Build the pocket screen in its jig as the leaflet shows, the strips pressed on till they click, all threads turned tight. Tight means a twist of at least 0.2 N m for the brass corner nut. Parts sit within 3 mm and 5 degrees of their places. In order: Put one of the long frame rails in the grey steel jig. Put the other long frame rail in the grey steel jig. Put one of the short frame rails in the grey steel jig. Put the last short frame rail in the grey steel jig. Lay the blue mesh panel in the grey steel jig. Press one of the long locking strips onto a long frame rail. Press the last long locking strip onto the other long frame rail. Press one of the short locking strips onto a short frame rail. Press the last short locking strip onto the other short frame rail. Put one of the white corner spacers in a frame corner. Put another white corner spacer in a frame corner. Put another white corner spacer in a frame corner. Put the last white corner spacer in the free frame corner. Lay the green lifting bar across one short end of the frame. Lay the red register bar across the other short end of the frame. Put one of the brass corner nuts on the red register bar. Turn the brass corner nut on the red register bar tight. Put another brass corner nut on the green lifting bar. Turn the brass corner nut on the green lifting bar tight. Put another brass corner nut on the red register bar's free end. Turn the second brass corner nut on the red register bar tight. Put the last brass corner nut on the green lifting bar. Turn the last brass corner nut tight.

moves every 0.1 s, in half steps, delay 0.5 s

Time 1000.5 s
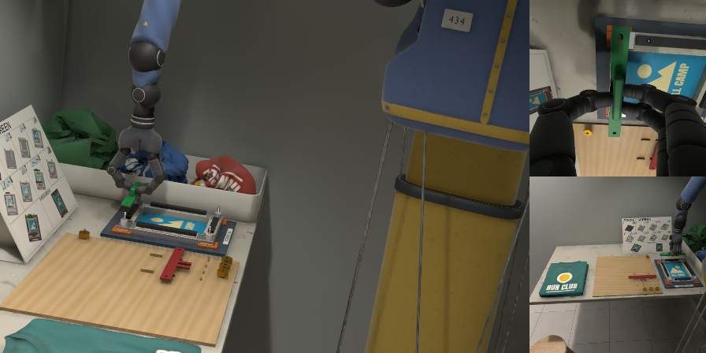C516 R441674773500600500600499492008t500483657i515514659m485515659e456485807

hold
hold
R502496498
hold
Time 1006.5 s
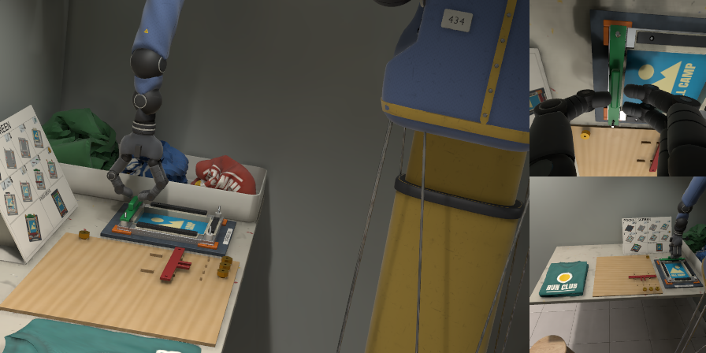C516 R443676770500600498600500492017t500479658i515519659m485519660e456486807

R575498387
R573500389
R571506395
R560518410
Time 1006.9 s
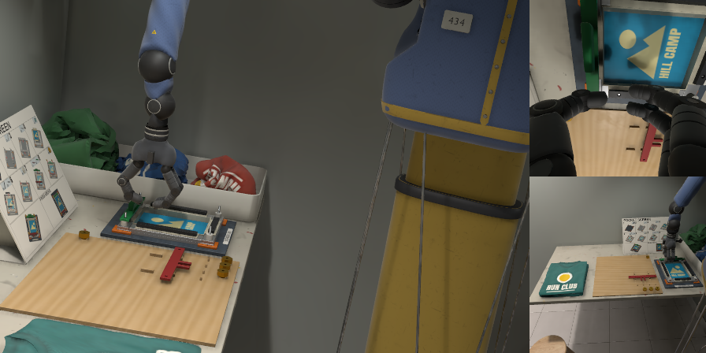C516 R456675750500600499600500492030t500473658i515525660m485525660e453493804

R547528429
R529534458
R517532481
R508520495
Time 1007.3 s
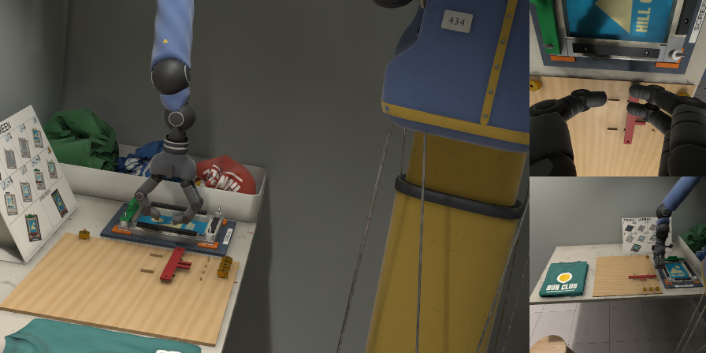C516 R470676727500600500600500492031t500472658i515526660m485525660e449507797

hold
hold
hold
hold
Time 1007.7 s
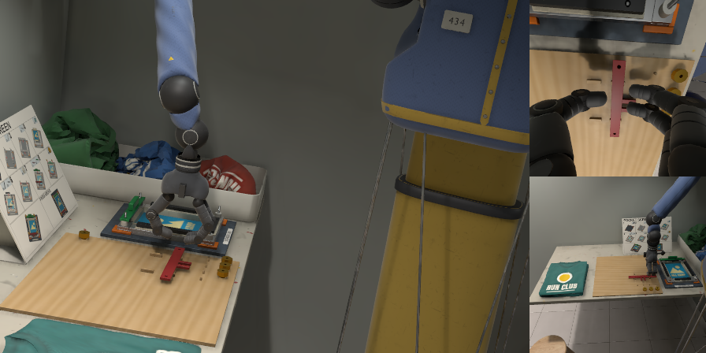C516 R477683717500600500600500492031t500472658i515526660m485525660e447520790

hold
R502498502
hold
hold
hold
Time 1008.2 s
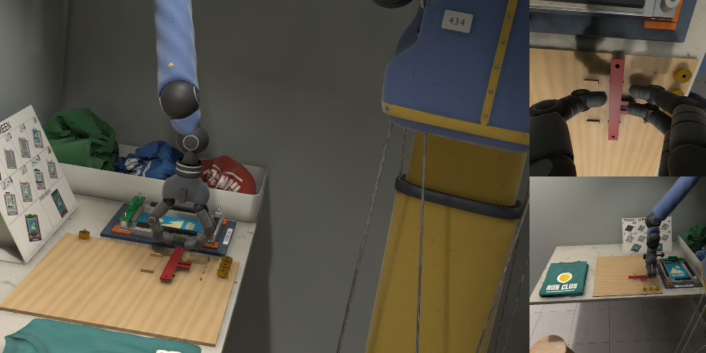C516 R477684716500600500600500492031t500472658i515526660m485525660e447521789

R502512500
R502528500
R502534502
R502528502
R502516502
hold
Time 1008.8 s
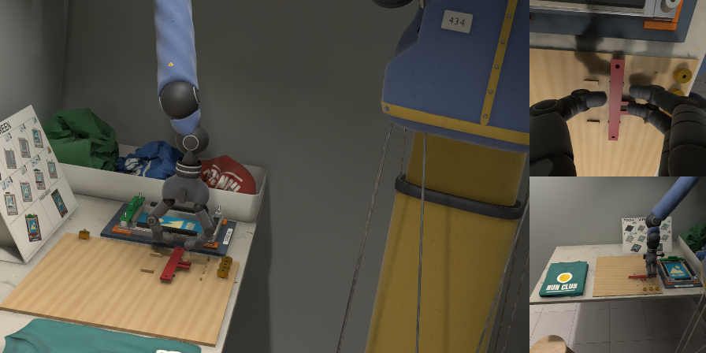C516 R477685716500600500600500492031t500472658i515526660m485525660e447521789

hold
Rt500506501i500496500m500496501
Ri500495500
Rt500506500i500495500m500495500
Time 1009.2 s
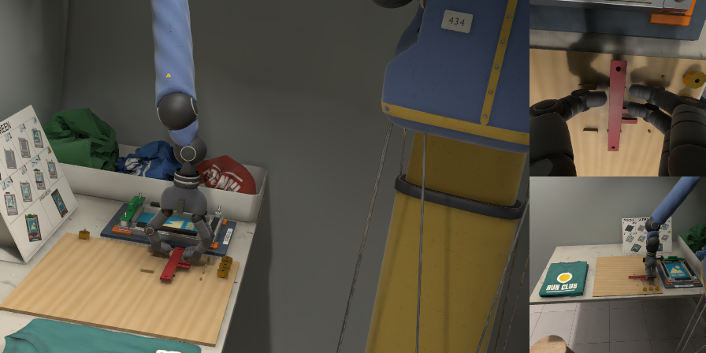C516 R477691716500600500600500492031t500472658i515526660m485525660e446526787

Ri500495500m500495500
Rt500502500i500495500m500495500
Rt500502500i500495500m500495500
Rt500503500i500495500m500495500
Rt500500499i500499499m500499499
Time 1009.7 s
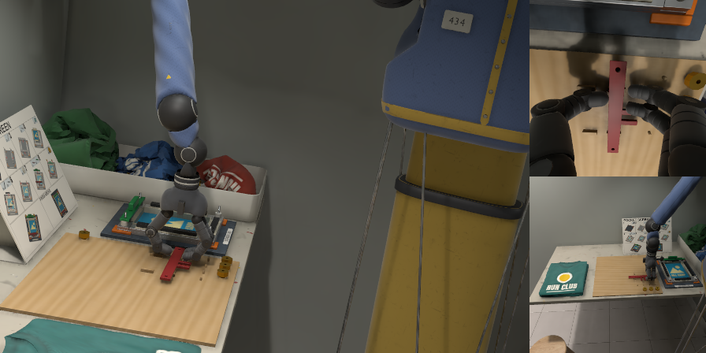C516 R477691717500600500600500492023t500477659i515522660m485522660e446526787

Rt500503497i500497498m500497498
Rt500506496i500495497m500495497
Rt500507496m500495497
R502494500t500508496i500494497m500494497
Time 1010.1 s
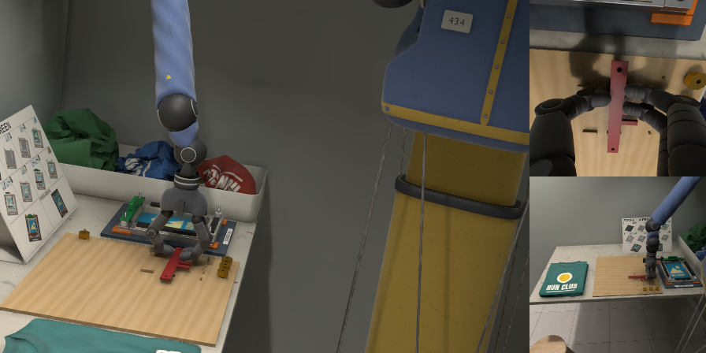C516 R477691717500600500600500492016t500479659i515518661m485518661e446526787

hold
R502494500
hold
hold
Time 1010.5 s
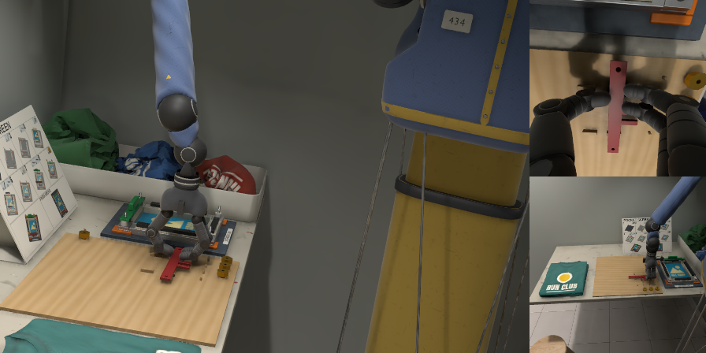C516 R477691717500600500600500492016t500478659i515517660m485517660e446526787

R504496502
hold
hold
hold
R502474502
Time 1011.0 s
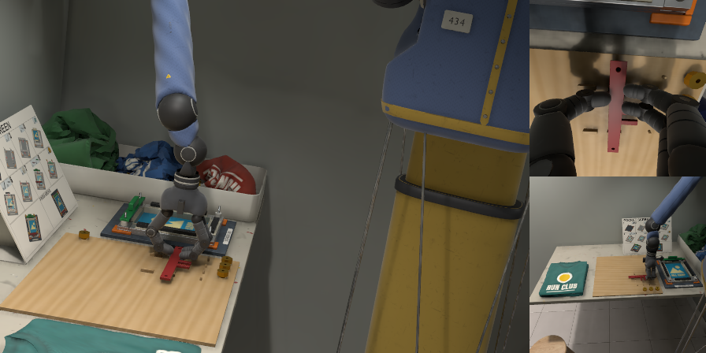C516 R477690716500600500600500492016t500478659i515517660m485517660e446526787

R504450506498500500500
R509428521
R517422545496500500500
R525430579
R535446606
R540464620e525410550
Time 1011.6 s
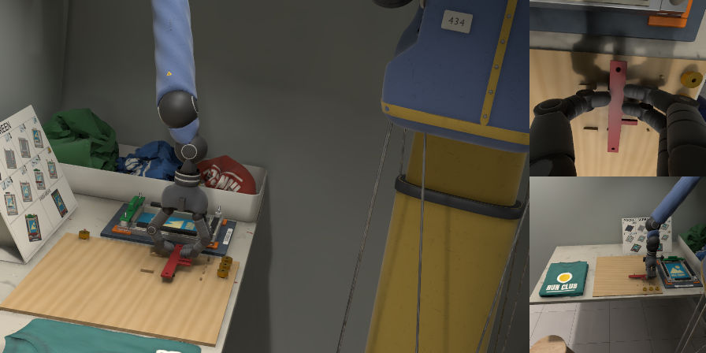C516 R477686717500600499600500492016t500478659i515517660m485517660e447522789

R540480624e525424540
R540490624e522434533
R542496625e517442521
R540498622e515456515
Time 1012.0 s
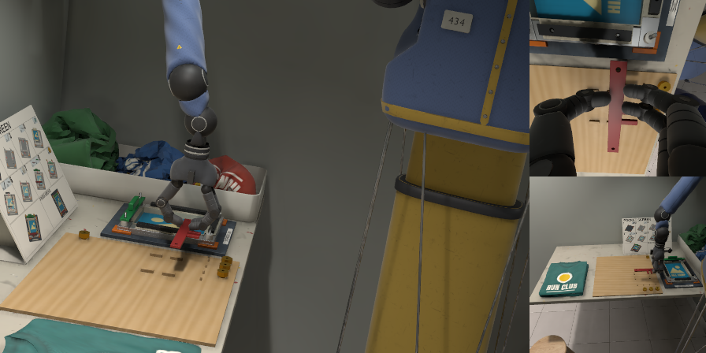C516 R481672731499600498600500492016t500478659i515517660m485517660e450503798

R538502616e511468511
R532510596
R527520574
R515528543
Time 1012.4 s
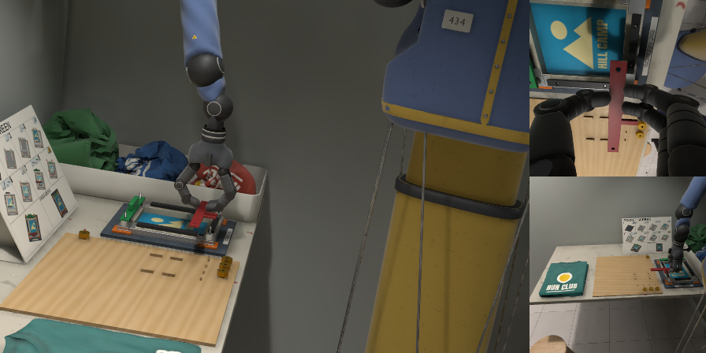C516 R490670757500600498600500492016t500478659i515517660m485517660e454490805

R507530518
R502520502
R502506500
hold
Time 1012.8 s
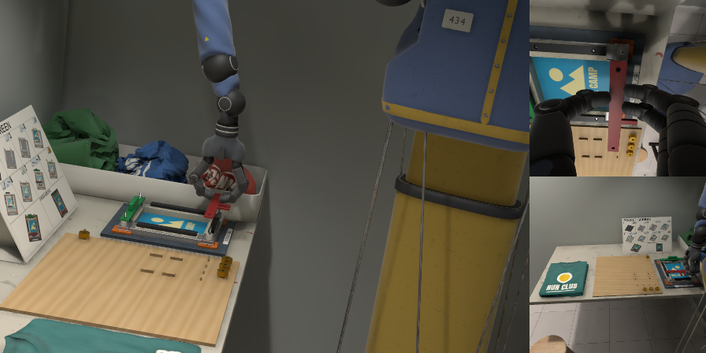C516 R496673777500600498600500492016t500478659i515517660m485517660e455487806

R504496500
hold
hold
hold
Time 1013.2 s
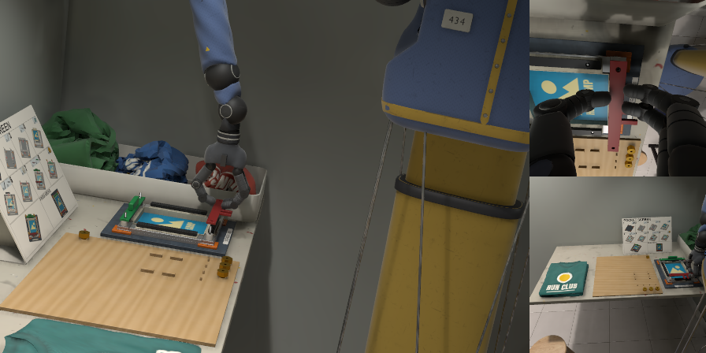C516 R496677779500600498600500492016t500478659i515517660m485517660e454491805

R502498498
hold
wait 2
R502498500
R502500502502500500500
